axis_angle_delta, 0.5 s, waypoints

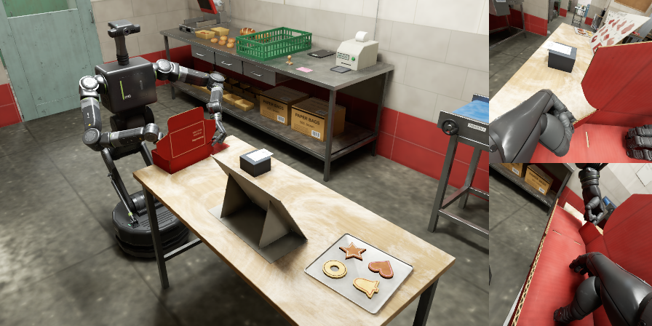R 495 -3 836, 1 1 -100, 22 97 1, 84, tips 15 -4 124, 21 96 126, 5 94 124, -13 97 122, -27 95 107. L 534 207 874, 14 -73 -66, -93 -34 17, 0, tips 21 -44 80, 17 -49 125, 6 -43 74, -10 -40 66, -22 -39 60. Base. Camera 2184 -841 1879, -69 52 -50, 62 78 -4

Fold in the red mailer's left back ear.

right position: -0.2 -0.3 -1.2; rotation: -0.66 0.73 -0.17 0.9; gripper: 8.4; thumb: 0.0 0.3 0.0; index: 0.0 0.0 0.0; middle: -0.2 0.6 0.2; ring: 0.0 0.0 0.0; little: -0.1 0.2 -0.1
left position: -2.0 -7.7 0.2; rotation: 0.61 -0.80 -0.01 20.6; thumb: 0.0 0.0 0.0; index: 0.0 0.1 0.0; middle: 0.0 0.0 0.0; ring: 0.0 0.0 0.0; little: 0.0 0.0 0.0
base: 0.0 0.0 0.0
